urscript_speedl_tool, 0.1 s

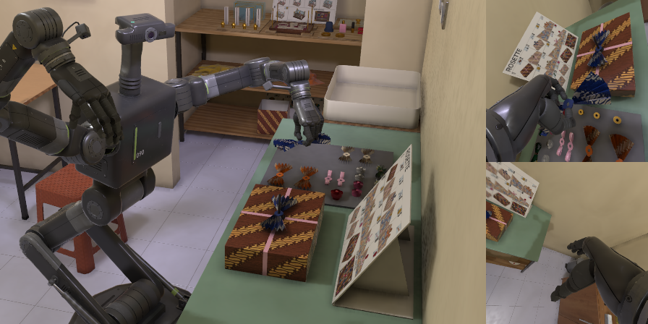R -290 495 1118, 0 100 0, 87 0 -49, 96, tips 15 -12 123, 21 106 124, 4 106 125, -13 107 122, -28 104 102. L 193 787 1686, 0 100 1, -37 -1 93, 10, tips 17 -28 106, 18 -63 107, 7 -44 66, -10 -42 59, -21 -41 53. Base. Camera 977, 1 45 89, 100 -1 0

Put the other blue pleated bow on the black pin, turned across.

speedl(in_tool([0.000, 0.000, 0.000, 0.00, 0.00, 0.00]), a=5) # right
rq_move(0) # right
set_thumb([0.000, 0.000, 0.000]) # right
set_index([0.000, 0.000, 0.000]) # right
set_middle([0.000, 0.000, 0.000]) # right
set_ring([0.000, 0.000, 0.000]) # right
set_little([0.000, 0.000, 0.000]) # right
speedl(in_tool([0.127, -0.193, -0.020, 0.01, -0.02, 0.60]), a=5) # left
rq_move(234) # left
set_thumb([0.000, 0.000, 0.000]) # left
set_index([0.000, 0.000, 0.000]) # left
set_middle([0.000, 0.000, 0.000]) # left
set_ring([0.000, 0.000, 0.000]) # left
set_little([0.000, 0.000, 0.000]) # left
set_base([0.000, 0.000, 0.00])
